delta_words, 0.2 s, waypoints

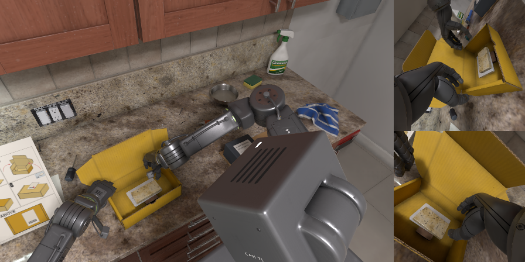R -121 743 502, -7 100 -6, -62 0 78, 48, tips 13 11 104, 18 71 106, 3 72 105, -11 71 102, -23 71 92. L -255 741 395, -23 93 28, -41 17 -90, 27, tips 13 -20 104, 18 -59 105, 3 -59 105, -11 -60 102, -23 -61 92. Base. Camera 868, 3 73 69, 100 -4 0

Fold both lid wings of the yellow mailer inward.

R right 72 up 26 away 45 tipnear 9 ccw 4 tipleft 10 close 12t500504500i500492500m500492500r500492500l500494500 L left 11 up 19 near 10 tipnear 5 ccw 27 tipright 25 open 1t500500501i500501500m500500500r500500500l500500500 B500500500
